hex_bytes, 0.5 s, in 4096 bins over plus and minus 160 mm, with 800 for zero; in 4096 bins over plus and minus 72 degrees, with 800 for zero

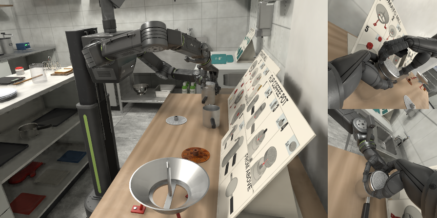R 208 352 1183, -1 100 -1, 70 1 72, 56, tips 13 5 105, 20 74 105, 5 74 105, -8 34 53, -17 33 47. L 209 378 1187, -40 8 -91, -92 -7 39, 59, tips 13 -6 105, 18 -76 106, 4 -79 105, -11 -80 102, -23 -77 91. Base. Camera 461, -2 38 93, 100 6 0

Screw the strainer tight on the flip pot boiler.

7F9807807802805E537C07F473984E80687381980A8758338037FC7D27F78017DD7FF8007FB80080080071A8157B87D98098217FE8088167FE8108037FA8057F4800800800800
